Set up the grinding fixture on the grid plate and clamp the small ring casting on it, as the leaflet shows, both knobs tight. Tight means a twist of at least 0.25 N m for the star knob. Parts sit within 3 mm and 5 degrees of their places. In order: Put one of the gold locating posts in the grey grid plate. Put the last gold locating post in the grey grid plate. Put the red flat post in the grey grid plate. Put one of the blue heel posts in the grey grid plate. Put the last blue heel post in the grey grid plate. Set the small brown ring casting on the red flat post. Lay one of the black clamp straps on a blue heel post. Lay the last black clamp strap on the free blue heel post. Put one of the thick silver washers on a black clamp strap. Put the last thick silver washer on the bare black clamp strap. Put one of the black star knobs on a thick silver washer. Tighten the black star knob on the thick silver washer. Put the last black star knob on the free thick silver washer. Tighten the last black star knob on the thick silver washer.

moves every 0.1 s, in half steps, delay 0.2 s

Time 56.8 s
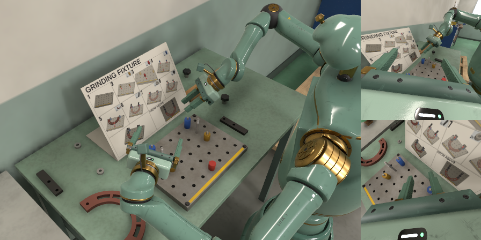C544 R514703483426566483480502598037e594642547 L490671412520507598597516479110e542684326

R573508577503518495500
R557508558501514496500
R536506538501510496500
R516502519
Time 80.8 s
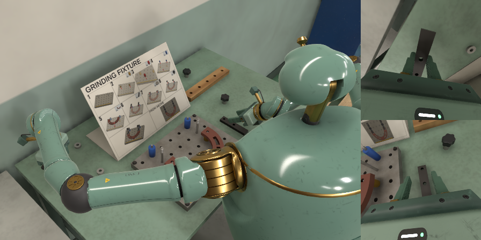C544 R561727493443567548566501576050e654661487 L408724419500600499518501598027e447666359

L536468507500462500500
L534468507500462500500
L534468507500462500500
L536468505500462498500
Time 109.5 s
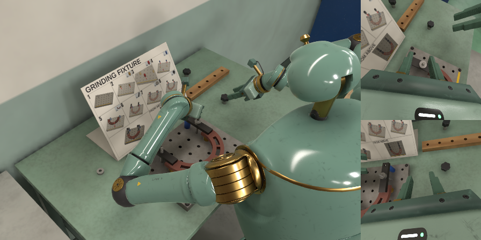C544 R553704500437568537551501586040e653646502 L517704477531565569591500459038e472699380

B508464573
B508462578
B509460581
B510460582
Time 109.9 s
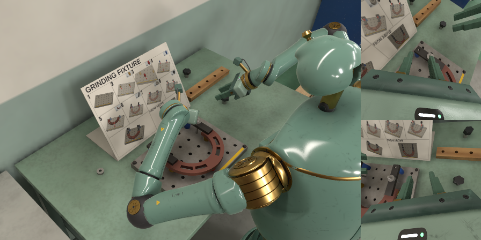C544 R539704499430568522531501595040e636646523 L509704468515565574598500480038e486699363

B510460583
B509460582
B509461579
L502498500 B508462575
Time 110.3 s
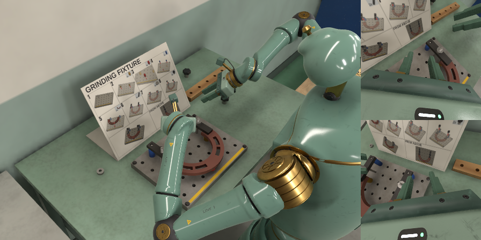C544 R524704494427568504506501600040e613646540 L502704457496565576600500504038e506699349

B508464572
B507467567
B506471560
B506474553
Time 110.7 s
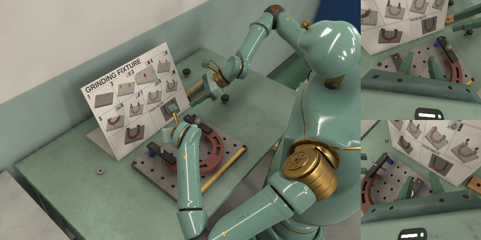C544 R513704486428568488485501599040e589646551 L499704446480565573597500526038e525699341

B505477545
B503482536
B502487527
B502491518
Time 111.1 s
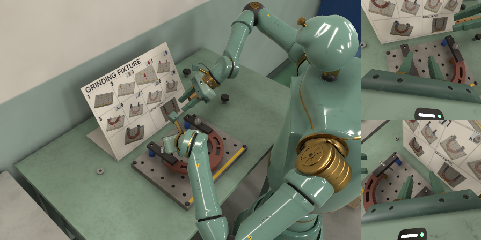C544 R506704481430568479471501596040e573646555 L499704439470565570592500539038e539699338

B501496509
hold
hold
hold
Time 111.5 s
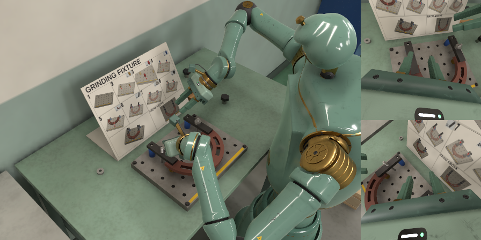C544 R505704479431568476468501595040e569646556 L498704436468565569591500542038e542699338

hold
R513500536500504492500 L461498498500488500500
R525502572501508484518 L422498496500476502510
R532502598502510479500 L399498496502468502500
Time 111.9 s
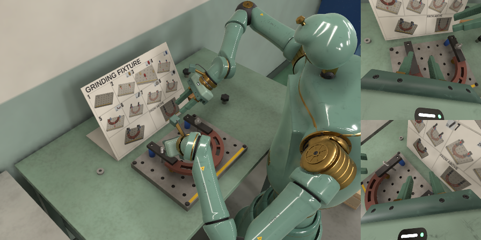C544 R506704481432570477469501595040e571645557 L495704436466565568589500545038e541698339

R536504605503512477500 L391498496502464502500
R538504609503512477500 L386498492500462502500e473504550
R538504609503512475500 L386500491501462504500e475504556
R539502610503512475500 L388508492501462504500e479502555
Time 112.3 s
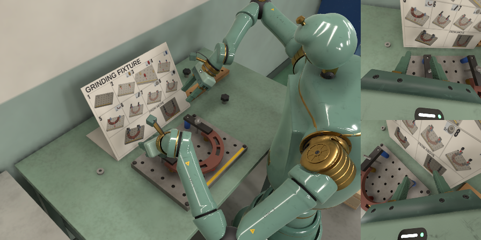C544 R513705502442580483477504597058e588643567 L472704435450564558576500565048e536698347

R536502609503512475500 L394520491503462504500e481502557
R525502611503514475500 L406544490503460504500
R513502614505514474500 L414566491501460504500
R502502612505512473500 L423580491501462504500
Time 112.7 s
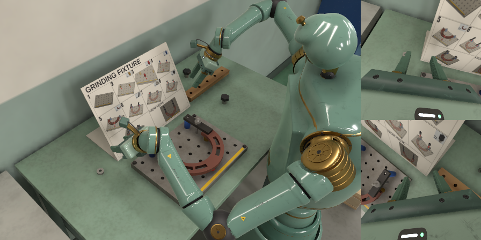C544 R520705526456589489487506599058e603645572 L450710433435563542555500584048e532699359

R494502611503512475500 L431580492501464504500
R488502611503512475500 L451562492500472502500
R485506609503512475500 L471538496500482502500
R487518605505514474500 L485518497
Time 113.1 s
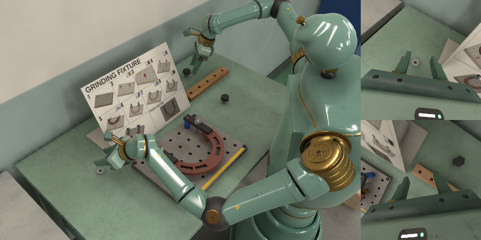C544 R518706549472596493496506600058e603645572 L436725431426562525533501594048e531702371

R487536598505514474500 L496506499500496502500
R489558588505514473500
R494572571505512474500e432532479
R497564547505508483500e448534484
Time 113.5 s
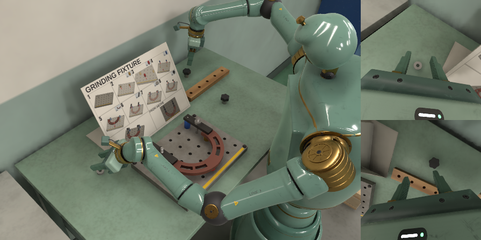C544 R515714570491600497507504600058e591646569 L434728431424561522529501596048e531702373

R499542527504506489500e469524488
R500520512
hold
R500500502
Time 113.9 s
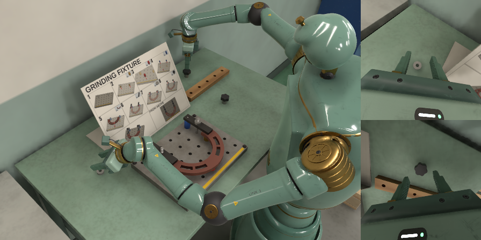C544 R515724577501600499512501599058e583652566 L434728431424561522529501596048e531702373

hold
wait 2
L502498498
hold
L502500498
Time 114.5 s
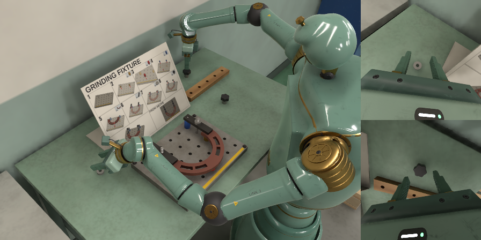C544 R515724577500600499512501599058e583652566 L434728431424561522529501596048e531702373

hold
hold
hold
L502524500
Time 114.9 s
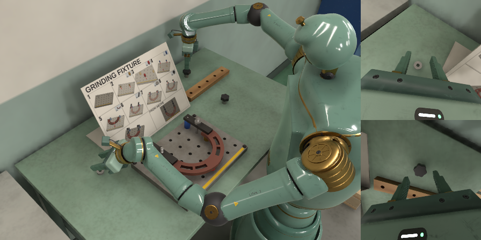C544 R515724577500600499512501599058e583652566 L434728430424561522529501596048e531702373

L500550500
L500552500
L502538500
L502524500
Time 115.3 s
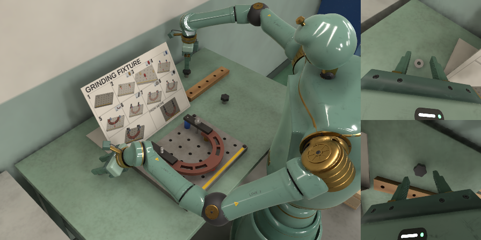C544 R515724577500600499512501599058e583652566 L434736430424561522529501596048e532704374

L502512500
L502504498
hold
hold
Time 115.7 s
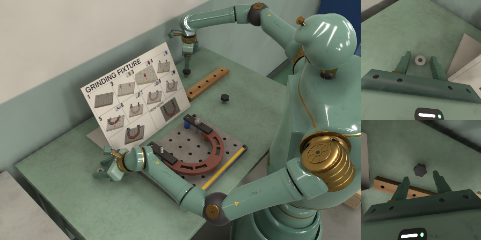C544 R515724578500600499512501599058e583652566 L434740430424561522529501596048e533705374

L500500500500500500460
L500500500500500500460
L500498500500500500467
hold
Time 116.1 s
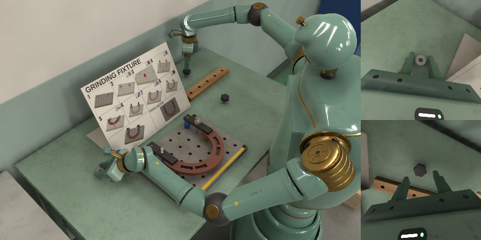C544 R515724578500600499512501599058e583652566 L434740430424561522529501596025e533705374

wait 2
L502478500
L504460501
L515450501500504500500
L527448505500510500500
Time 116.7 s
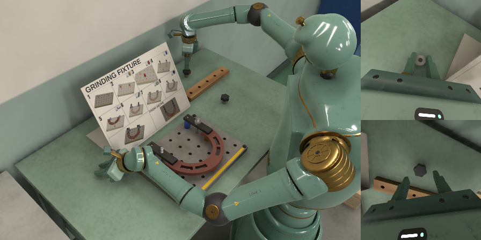C544 R515724577500600499512501599058e583652566 L434737430424561522529501596024e533704373

L542434508500514500500e508502470
L555420509500518500500
L566416511500520500500
L572422512500520500500
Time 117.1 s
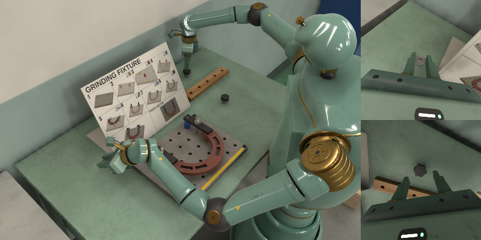C544 R515724577500600499512501599058e583652566 L441724432426561528536501593024e534704367

L584444513500520498500
L597470515500520498500
L606490517500520500500e528522468
L608500517500520500500e531524471
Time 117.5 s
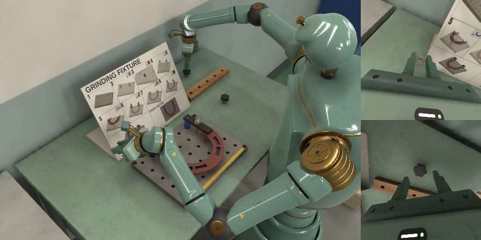C544 R515724577500600499512501599058e583652566 L457710434431561538549501587024e536704358

L609504517500520498500e531522471
L605508515500518498500
L580508512500514498500
L551506508500510498500
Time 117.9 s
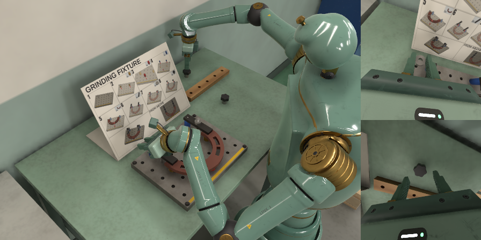C544 R515724577500600499512501599058e583652566 L480710438437561548561501579024e542709352

L526504505
hold
hold
hold
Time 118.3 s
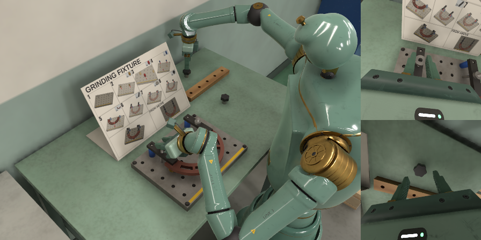C544 R515724577500600499512501599058e583652566 L489711439440561551565501576024e544710351

L500504502
L501510504500500498500
L500510502
L502506500
L502508500
